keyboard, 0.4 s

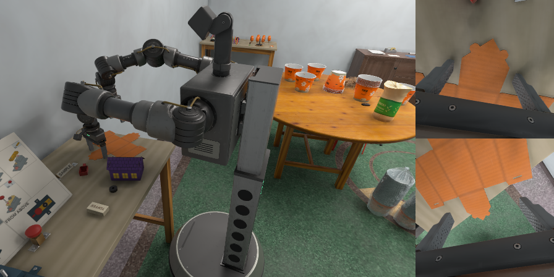R -454 603 1109, 14 98 -13, -72 19 66, 110. L -503 696 933, 0 100 0, -83 0 56, 98. Base. Camera 712, 2 54 84, 100 -4 0

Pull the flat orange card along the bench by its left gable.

L> f5
